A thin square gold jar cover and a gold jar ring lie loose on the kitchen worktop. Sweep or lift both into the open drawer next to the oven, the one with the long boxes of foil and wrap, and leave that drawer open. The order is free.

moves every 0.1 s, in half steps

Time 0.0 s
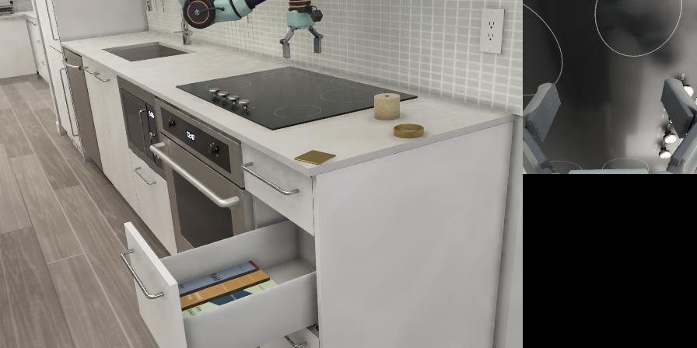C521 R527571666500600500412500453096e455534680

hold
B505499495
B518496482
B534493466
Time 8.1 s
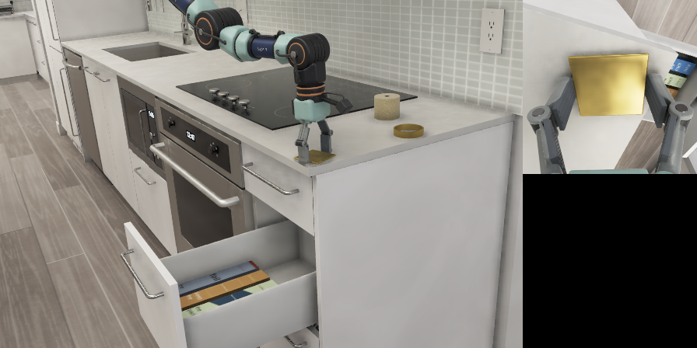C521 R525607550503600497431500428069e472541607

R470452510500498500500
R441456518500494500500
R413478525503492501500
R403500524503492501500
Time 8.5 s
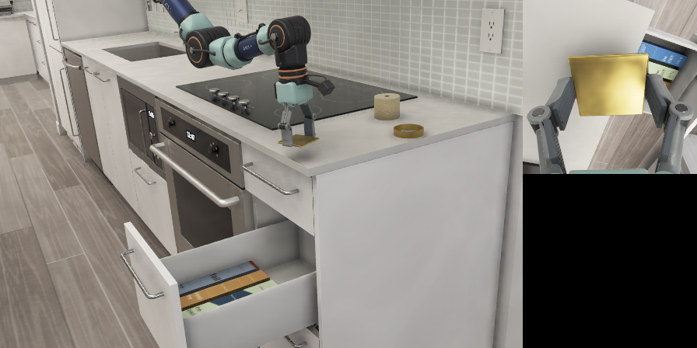C521 R516599552504600496433500426069e463554612

R394512518501490502500
R397522513501490502500
R404534509501490502500
R407550512501490504500
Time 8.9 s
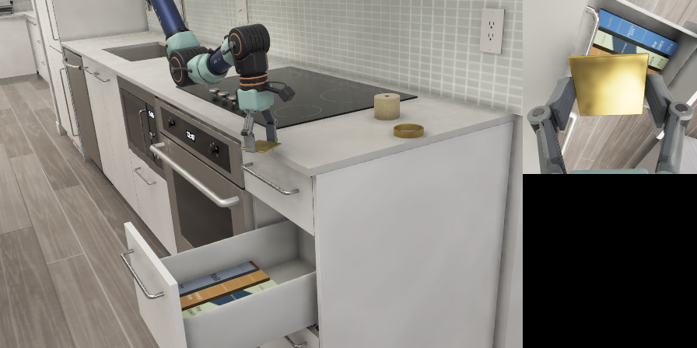C521 R492603556504600497439500420069e449566619

R421568516501490504500
R434582518501490502500
R448588522500490500500
R456594525500490500500
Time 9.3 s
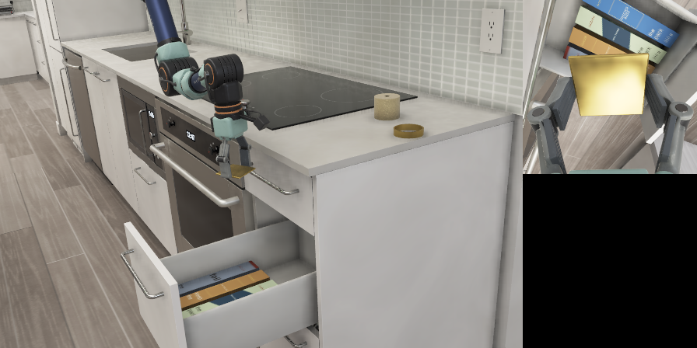C521 R477620560503600499446501416069e440573627

R465594527499492503500
R469594527499492503500
R472598528500492500500
R473596528500492500500
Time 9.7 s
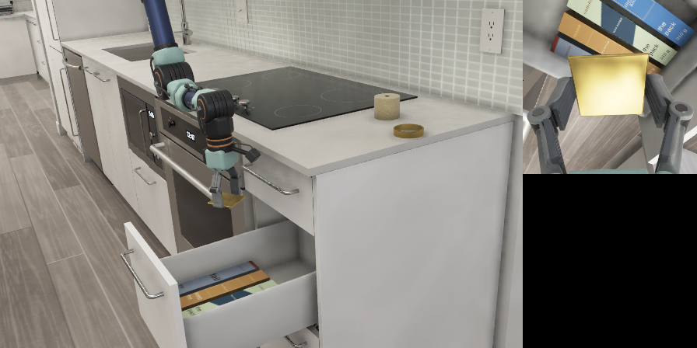C521 R470641566502600499451501413069e435577634

R475598525498494501500
R479594524498494501500
R485578518
R492554509497498499500
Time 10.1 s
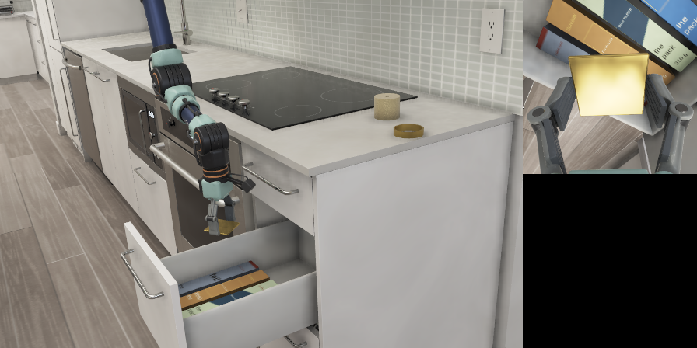C521 R465661571502600500455501411069e433578636

R499528503
R500508500
hold
hold
hold
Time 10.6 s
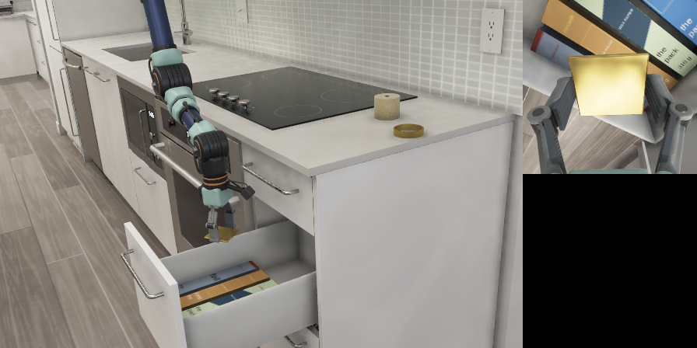C521 R465665571502600499456500410069e433578636

R500506500e502506499
R500520500e502518499
R500534500e500532500
R500544500e501540497
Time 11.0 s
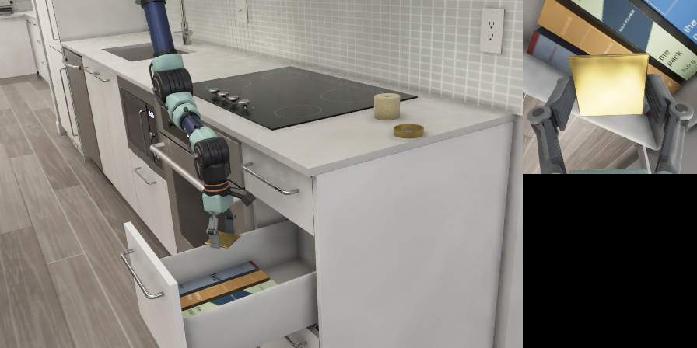C521 R465670571502600499456500410069e433581636

R500550500e503540495
R500544500e501538497
R500540500e500540500
R501540502e500540500
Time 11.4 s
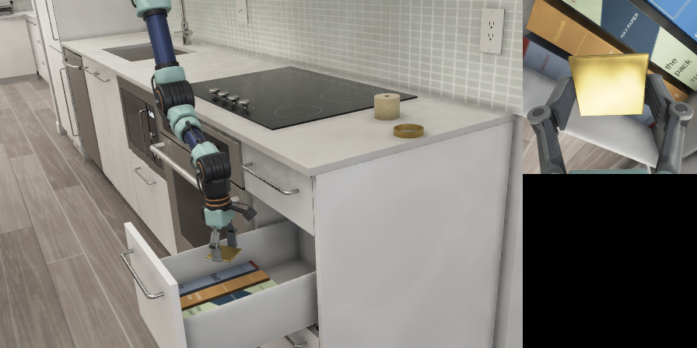C521 R465680571502600499456500410069e434590635

R500540500e500540500
R500540500e500542500
R500538500e500540500
R500536500e500540500
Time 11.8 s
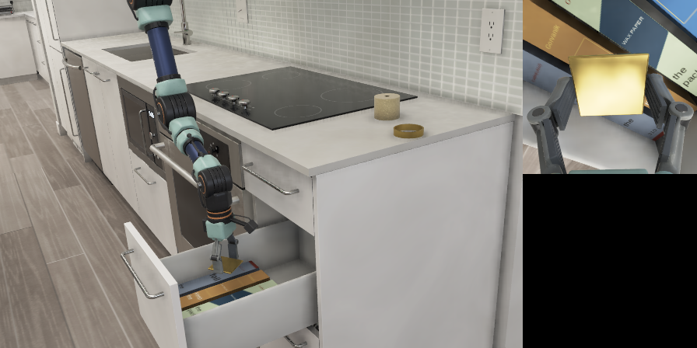C521 R465689571502600499456500410069e434598635

R500538500e500540500
R500540500e500540500
R500538500e500542500
R500530500e497542505
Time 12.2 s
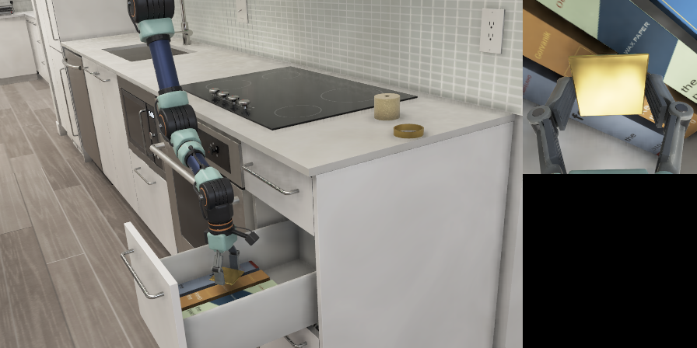C521 R465697571502600499456500410069e434607635

R500518500e497532505
R500506500
hold
hold
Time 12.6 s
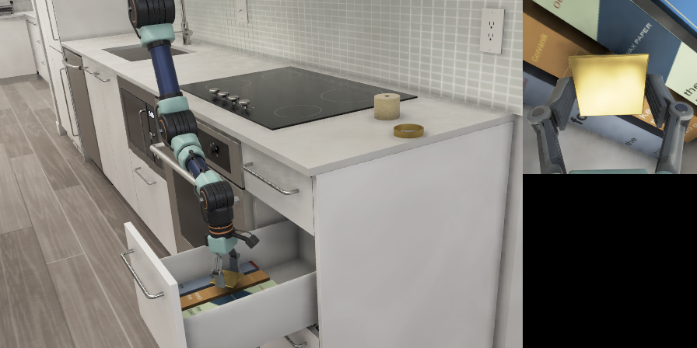C521 R465698571502600499456500410069e433611636

hold
R498510501
R499522503
R499528504
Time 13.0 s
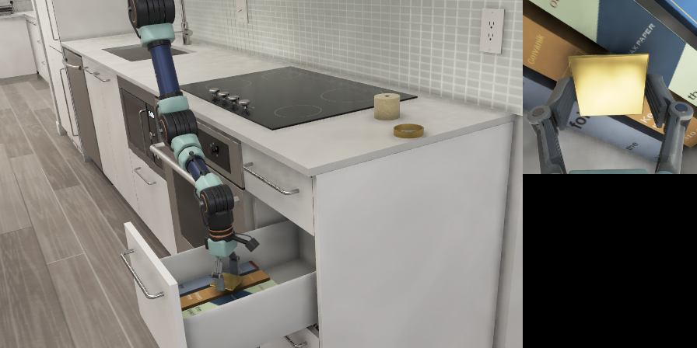C521 R464701571502600499456500410069e434611635

R499528504
R499524503
R499518503
R501512502
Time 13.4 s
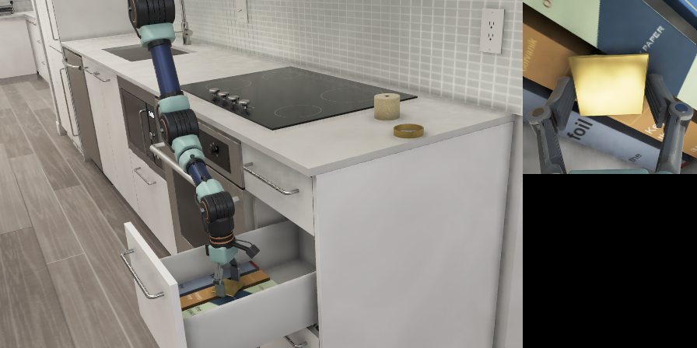C521 R464706572502600499456500410069e435610633

R501508502500500500519
R500504500
hold
hold
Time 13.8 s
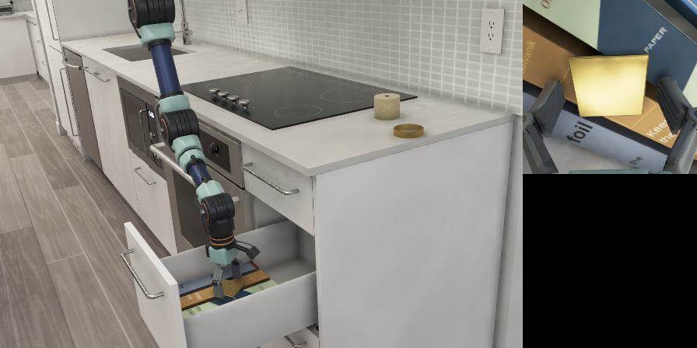C521 R464707572502600499456500410088e435610632

hold
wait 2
R500482500
R499460498
R500442494
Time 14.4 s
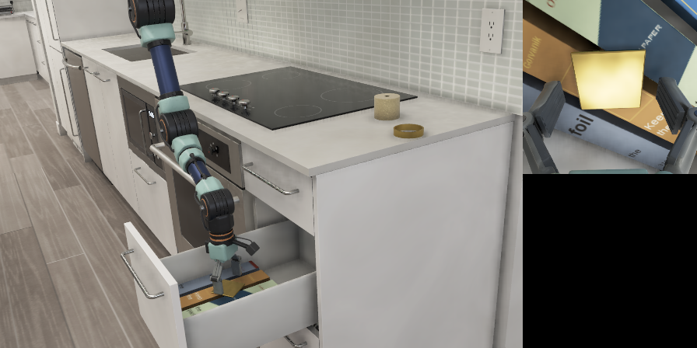C521 R464702572502600499456500410088e434611635

R504428486499498498500
R508414474498498494500
R510402467497500492500
R515394461497500491500
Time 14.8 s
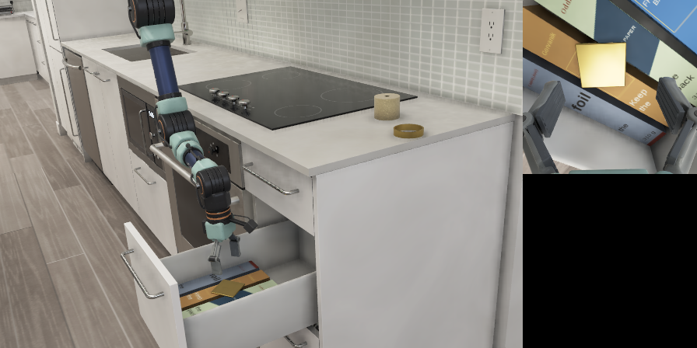C521 R466684567506600497456500410088e432612638

R516396459497498491500
R516396459496498489500
R518398458496500489500
R520398460495500491500
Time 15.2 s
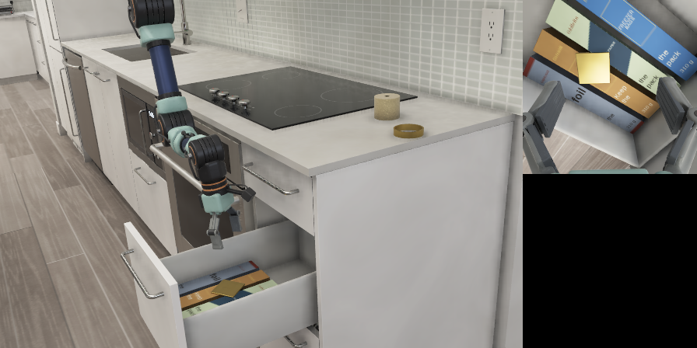C521 R469662559514599493457500410088e433611633

R523396461495498491500
R525396462496498489500
R527396461496500489500
R532396464496500489500
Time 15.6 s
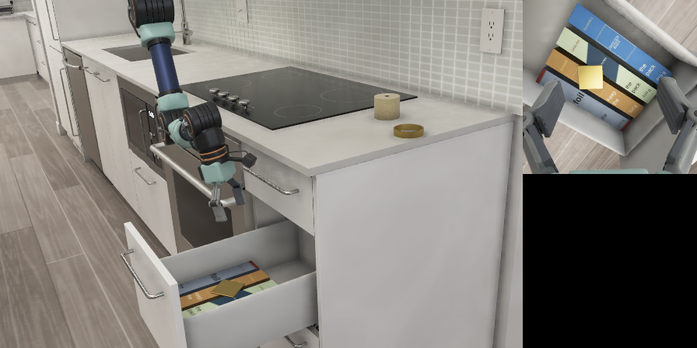C521 R475639551522597489457499410088e436606625

R539400470497498491500
R546402474497498491500
R556402477496500489500
R565410487496500489500
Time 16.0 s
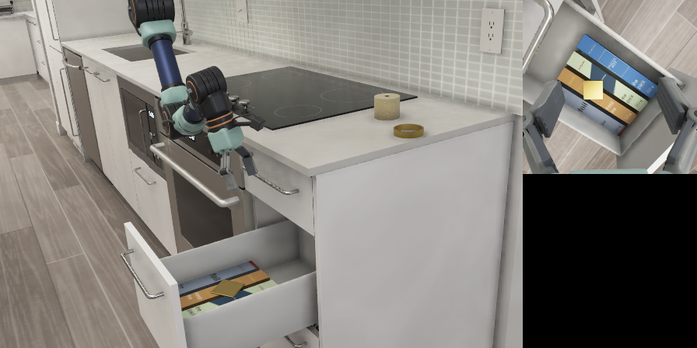C521 R484618545529595486458500409088e441599614

R575416496497500491500
R583428504496502493500
R590440512496502493500
R597452525497500492500
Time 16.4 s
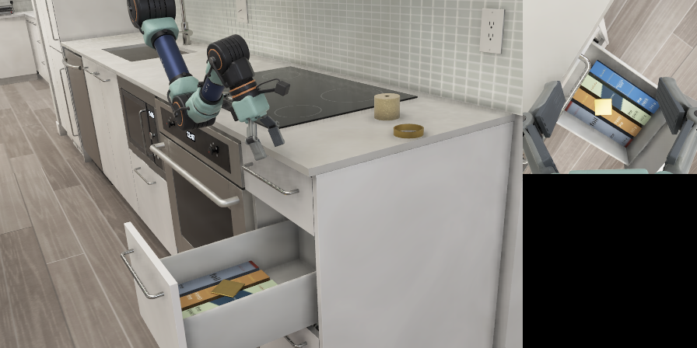C521 R502601546534593483457499410088e451592609

R599462532498500494500
R601472538499502496500
R602480542499502496500
R602486546
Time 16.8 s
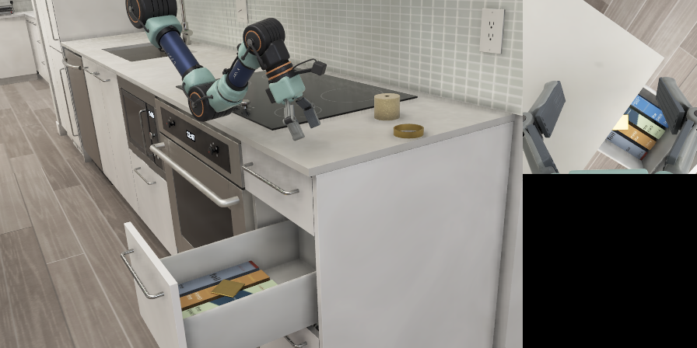C521 R524595554536591482456500410088e463587612

R601492549499502498500
R599498551
R597500552499502498500
R597502552499502498500
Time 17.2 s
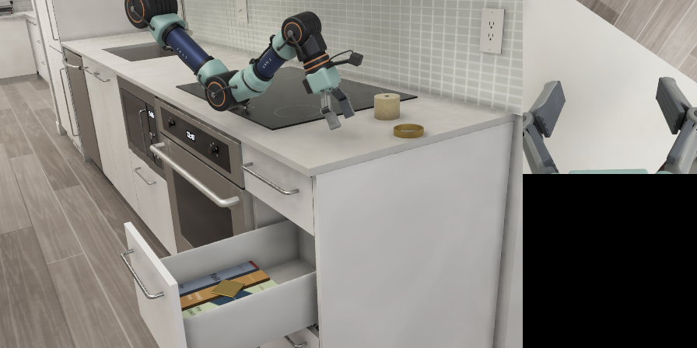C521 R546594565536591481454500411088e475582617

R598504554499502498500
R596506554
R596510554500502500500
R595514551
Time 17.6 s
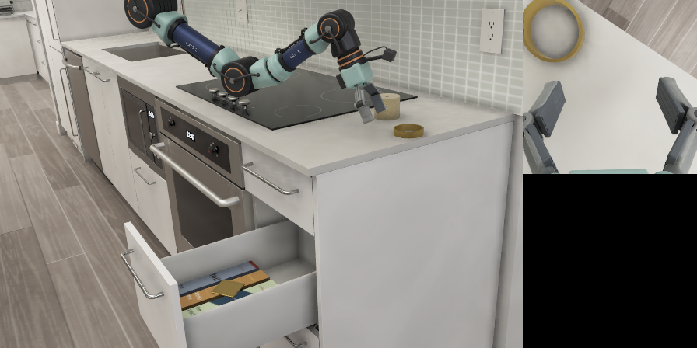C521 R567595577536591481453500412088e486573623

R589518544499502498500
R568522532
R544522517
R520516504
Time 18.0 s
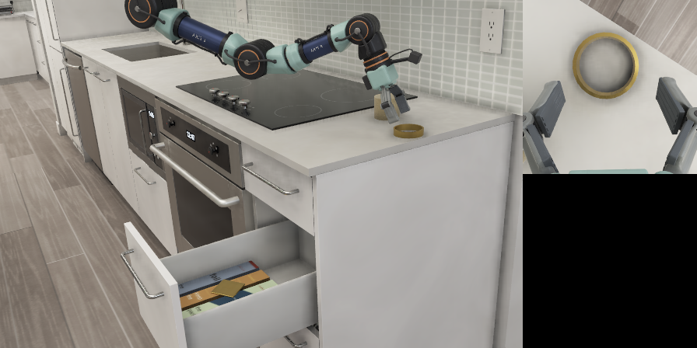C521 R582600584535591480452500412088e494564628

R506508500
hold
hold
R505512496
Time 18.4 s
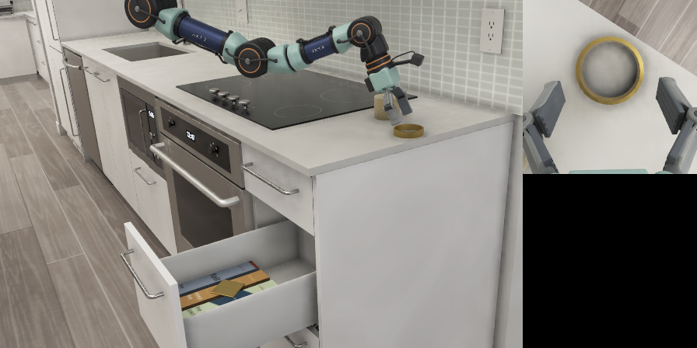C521 R583601584536591480452500412088e494564628

R511522494
R511526494
R509524497
R508518497
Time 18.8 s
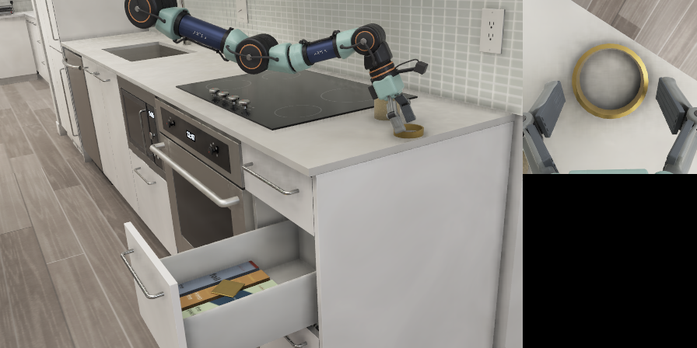C521 R585605583536591480452500412088e495561627

R506512498
hold
hold
R500500500500500500468
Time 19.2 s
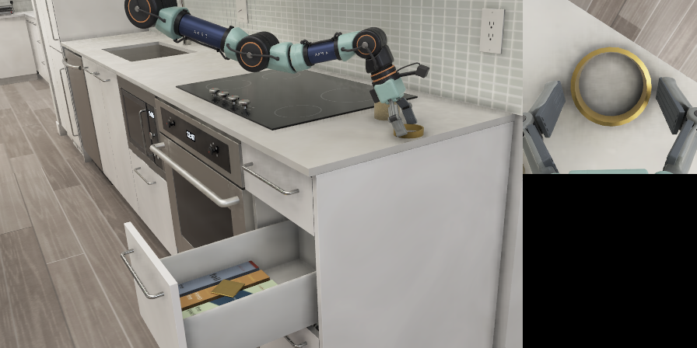C521 R586607583536591480452500412088e496560627

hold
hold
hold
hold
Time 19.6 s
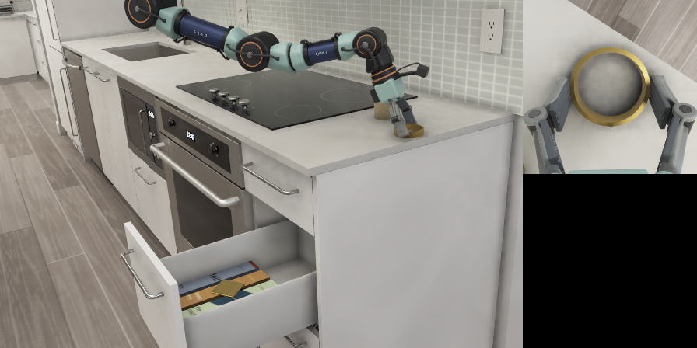C521 R586607583536591480452500412073e496559627

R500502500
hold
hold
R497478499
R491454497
